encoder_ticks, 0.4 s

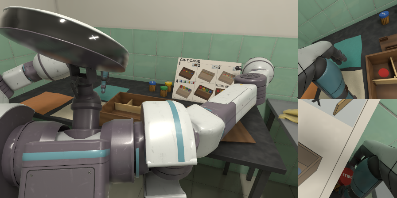R joints -43 124 72 25 97 -51 8, 870 -912 850, 2 -2 -100, 78 -62 3, 29, tips 21 23 153, 22 92 154, 8 55 84. L joints 127 36 -70 113 59 -97 70, 758 39 947, 0 0 -100, -100 0 0, 119, tips 22 14 152, 30 -130 154, 6 -130 154. Torso joints 226. Base. Camera -237 -115 1334, 90 -9 -43, -9 -100 3
1562,3457,2868,2333,3149,1463,2141,29,21,23,153,22,92,154,8,55,84,3490,2453,1253,3333,2725,940,2841,119,22,14,152,30,-130,154,6,-130,154,226,0,0,2048

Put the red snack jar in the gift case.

1567,3457,2867,2333,3148,1460,2141,15,22,36,151,24,78,153,9,56,78,3490,2453,1253,3334,2725,940,2841,119,22,14,152,30,-130,154,6,-130,154,226,0,0,2048
